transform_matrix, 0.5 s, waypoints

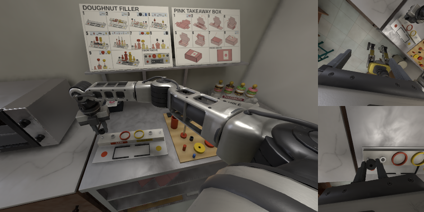R 541 -44 96, 0 -1 -100, -30 -95 1, 27. L 330 200 468, 0 0 -100, 0 -100 0, 110. Base. Head -38 36. Camera 110 -53 484, 64 -49 -59, -61 -79 0
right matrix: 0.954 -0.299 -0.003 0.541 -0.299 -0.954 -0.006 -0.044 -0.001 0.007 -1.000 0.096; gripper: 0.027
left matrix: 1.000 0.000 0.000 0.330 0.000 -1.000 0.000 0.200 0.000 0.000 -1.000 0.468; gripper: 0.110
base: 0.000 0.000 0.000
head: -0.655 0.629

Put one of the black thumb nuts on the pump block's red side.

right matrix: 0.961 -0.275 0.003 0.544 -0.275 -0.961 0.001 -0.033 0.002 -0.002 -1.000 0.082; gripper: 0.001
left matrix: 1.000 0.000 -0.001 0.330 0.000 -1.000 0.000 0.199 -0.001 0.000 -1.000 0.468
head: -0.654 0.628
